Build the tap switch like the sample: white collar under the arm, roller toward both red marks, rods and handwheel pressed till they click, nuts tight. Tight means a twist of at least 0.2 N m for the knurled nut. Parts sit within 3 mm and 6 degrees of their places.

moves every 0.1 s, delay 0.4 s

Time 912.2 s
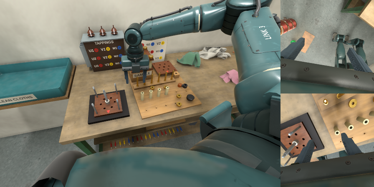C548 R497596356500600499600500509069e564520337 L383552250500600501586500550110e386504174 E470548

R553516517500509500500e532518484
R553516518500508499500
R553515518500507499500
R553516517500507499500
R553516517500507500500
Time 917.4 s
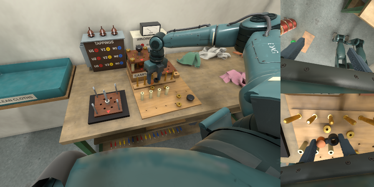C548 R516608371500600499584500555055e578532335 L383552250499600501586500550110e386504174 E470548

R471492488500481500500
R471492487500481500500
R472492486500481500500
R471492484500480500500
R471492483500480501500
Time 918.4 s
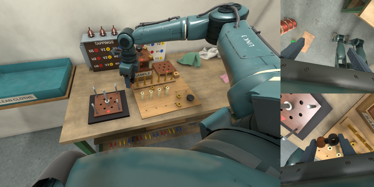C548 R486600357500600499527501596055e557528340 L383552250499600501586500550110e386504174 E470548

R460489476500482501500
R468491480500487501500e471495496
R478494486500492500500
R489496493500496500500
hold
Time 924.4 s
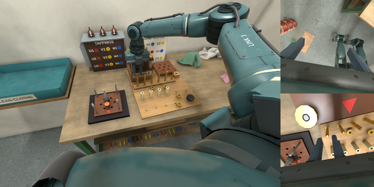C548 R495600376500600498596501528024e558527340 L383552250500600501586500550110e386504174 E470548

R500511500
R500520499
R500525499501501499500
R500523499
R500515500
R500509500
R500505500
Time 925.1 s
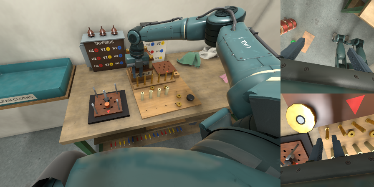C548 R495606376500600498596500528024e558529340 L383552250500600501586500550110e386504174 E470548

hold
hold
R501500500500500500476
hold
hold
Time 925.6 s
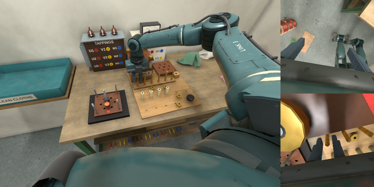C548 R495612375501600499596499527024e557533341 L383552250499600501586500550110e386504174 E470548

hold
hold
hold
hold
hold
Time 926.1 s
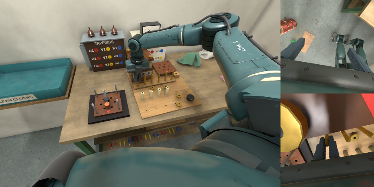C548 R495612376501600499596499527009e557533341 L383552250499600501586500550110e386504174 E470548

R500491500
R498483498e501489499
R491480490
R483484480
R473489469
R466493462500501500500e481493501
R459495460e473493501
R456496463500502501500e467493500
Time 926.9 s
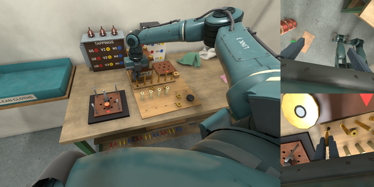C548 R493606373501600499596499527009e557530340 L383552250499600501586500550110e386504174 E470548

R451495471
R448495479
R449496487500501500500
R454499491
R468504495
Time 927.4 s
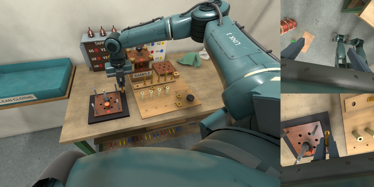C548 R474603354501600500597499525009e546526340 L383552250499600501586500550110e386504174 E470548

R484510498e483506496
R495509500e494501498
Re498499499
hold
hold
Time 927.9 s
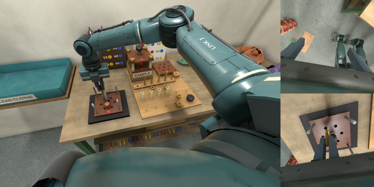C548 R452603348501600500597499524009e524528337 L383552250500600501586500550110e386504174 E470548

hold
hold
R500505501
R501510502499501500500
R501512501
R500511501
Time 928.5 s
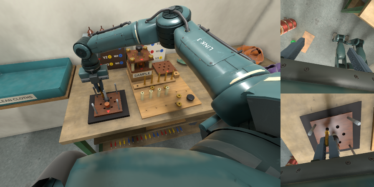C548 R451604348501600500597500524009e522529337 L383552250500600501586500550110e386504174 E470548

R500512500
R500514500
R500514500
R500514500
R500515500
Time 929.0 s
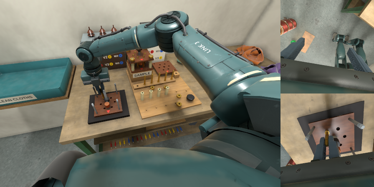C548 R451609349501600499597500523009e522531337 L383552250499600501586500550110e386504174 E470548

hold
R501510500
R501505500
R501500500
R500496500
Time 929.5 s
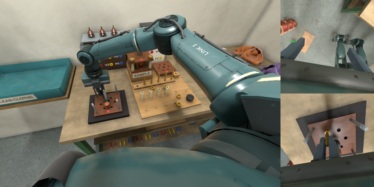C548 R451612349500600500597500523009e521534337 L383552250499600501586500550110e385504175 E470548

R500495500
hold
hold
hold
R500495500500500500511
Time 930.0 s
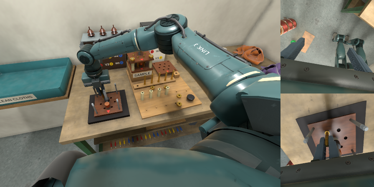C548 R451611348501600499597500523009e522533337 L383552250500600501586500550110e386504174 E470548

hold
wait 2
R501498500
R501488500
R505474502500500500504e508484501
R514463507e517476502
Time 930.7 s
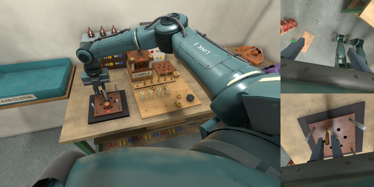C548 R451610349500600500597500523020e522532337 L383552250499600501586500550110e386504174 E470548

R522462512
R527471514
R532482516500499500500
R539489521
R546496525500498500500e540497503
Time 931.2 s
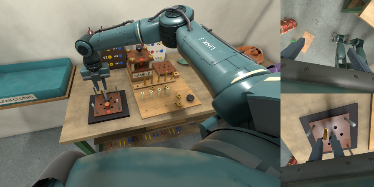C548 R454601350500600499597500524024e525527337 L383552250500600501586500550110e386504174 E470548

R549505526e539501502
R549512526499498499500e538505500
R550515527
R549515527500499500500
R548515526501499500500
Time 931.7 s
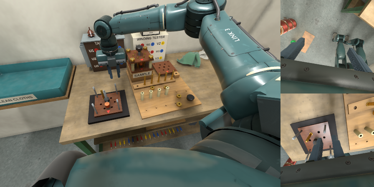C548 R472591360500600500597500525024e543522340 L383552250500600501586500550110e386504174 E470548

R541513522
R530510516500499499500
R518505509
R507502504e502498499
hold
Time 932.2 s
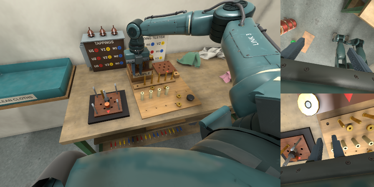C548 R497598374500600499596500528024e562527339 L383552250500600501586500550110e386504174 E470548

hold
hold
R500504500
R500510500
R500519500
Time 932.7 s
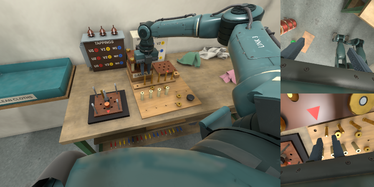C548 R506601379501600499596500529024e566528338 L383552250500600501586500550110e386504174 E470548

R499524500
R499521500
R499514500
R500508500
R500505500
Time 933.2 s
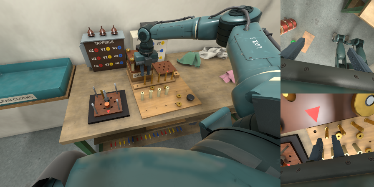C548 R506605379501600499596499528024e566530339 L383552250499600501586500550110e386504174 E470548

hold
hold
R500500500500500501476
hold
R500500500500500500500
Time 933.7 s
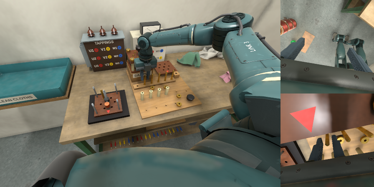C548 R506612379501600499596500528024e565533339 L383552250499600501586500550110e386504174 E470548

hold
R500500500
hold
hold
R500491500
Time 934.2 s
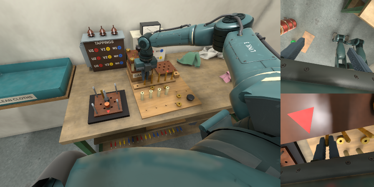C548 R506612379500600499596500528009e565533339 L383552250499600501586500550110e386504174 E470548

R499482498
R493475493e500486499
R485475485
R473483475500501500500
R465495466
R460502461500502500500e477496504
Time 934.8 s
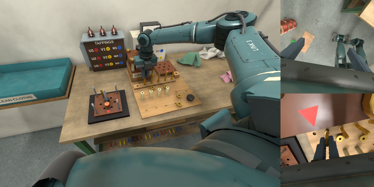C548 R506607378500600499596500528009e565532339 L383552250500600501586500550110e386504174 E470548

R458503462e471495504
R455503466500502500500e466496503
R452503471e460499502
R450504479499501501500e455504501
R450503487499501501500e455504498
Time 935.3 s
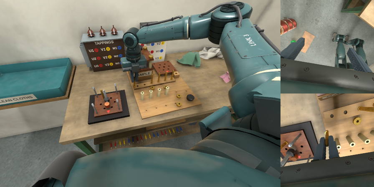C548 R490602363501600500596499526009e559527340 L383552250499600501586500550110e386504174 E470548

R460503494e462507497
R473501498501501500500e473506497
R487500501e489503498
R496500501e495499499
hold
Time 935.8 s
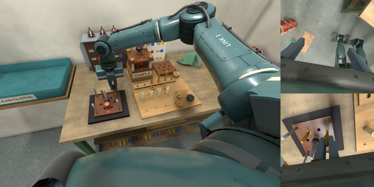C548 R465604351501600499597500524009e538527340 L383552250499600501586500550110e386504174 E470548

hold
R501505500
R500510501
R500512501500499500500
R500510500
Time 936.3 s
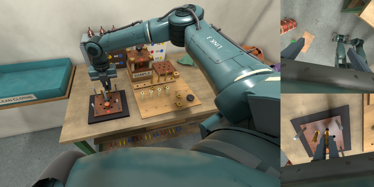C548 R460605351501600500597500523009e531528339 L383552250500600501586500550110e386504174 E470548

R500512500
R500514500
R500514500
R500515500
hold
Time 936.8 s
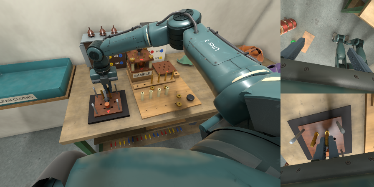C548 R460609351500600500597500524009e530531339 L383552250500600501586500550110e386504174 E470548

hold
R500511500
R500506500
R500501500
R500497500
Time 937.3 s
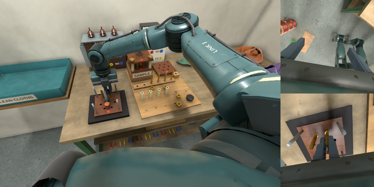C548 R459611352500600500597500524009e529533340 L383552250499600501586500550110e385504175 E470548

R500496500
hold
hold
R500496500500500500511
hold
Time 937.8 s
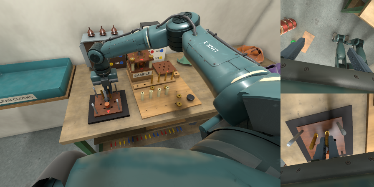C548 R460611351500600500597500524009e530532339 L383552250500600501586500550110e386504174 E470548

R500498500499500500500
hold
R501498500
R501489499
R504477502500500500504e505486500
R510466505e513480500
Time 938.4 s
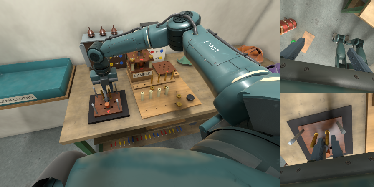C548 R460610351500600500597500524020e530532339 L383552250499600501586500550110e386504174 E470548

R518464509e522479500
R524471512
R528479515
R532485517500499500500
R536492520
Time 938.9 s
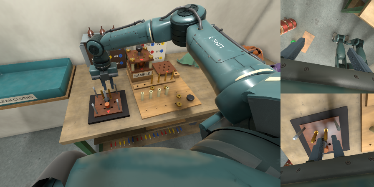C548 R462602352500600499597500524024e533527339 L383552250500600501586500550110e386504174 E470548

R542499522500499500500e534500499
R545505524500499499500e533502498
R546510524e532505497
R546513524500499499500e531508496
R546514524500498500500e530508495
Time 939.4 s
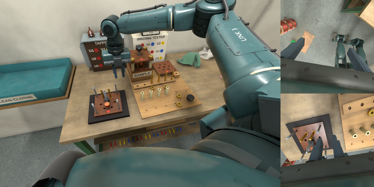C548 R477591360500600499597501525024e548523340 L383552250500600501586500550110e386504174 E470548

R544513524
R543513523500499500500
R536511520
R526508514
R514504508
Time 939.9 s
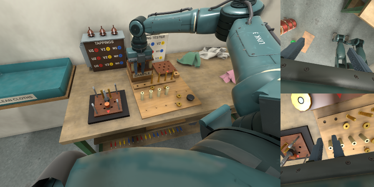C548 R500595373500600499596500527024e565525338 L383552250500600501586500550110e386504174 E470548

R506502503500500499500
hold
hold
hold
R500504500
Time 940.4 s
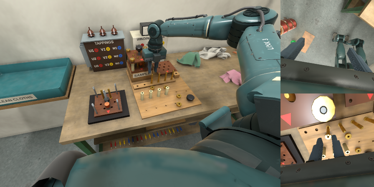C548 R516600382500600499596501528024e574529336 L383552250500600501586500550110e386504174 E470548

R500510500
R500519500
R500524500
R500522500
R500515500
